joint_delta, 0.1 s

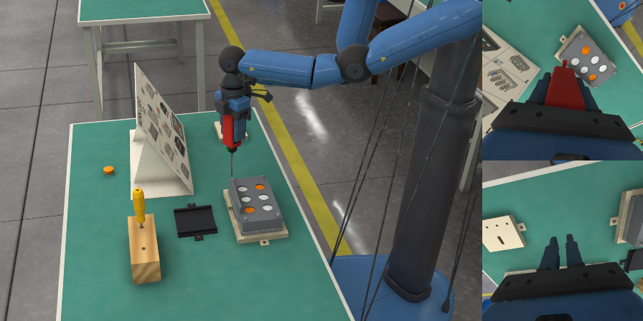R joints 25 0 98 0 -98 -6, 403 -367 111, 0 0 -100, 33 94 0, 18. L joints -44 49 44 0 -92 54, 524 -212 232, 0 0 -100, -18 98 0, 46. Torso joints 827. Base. Camera 1250 1009 1089, -44 -71 -56, -85 52 1

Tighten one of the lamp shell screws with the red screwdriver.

R500499501500500500500 L499501501500498501490 B500500500
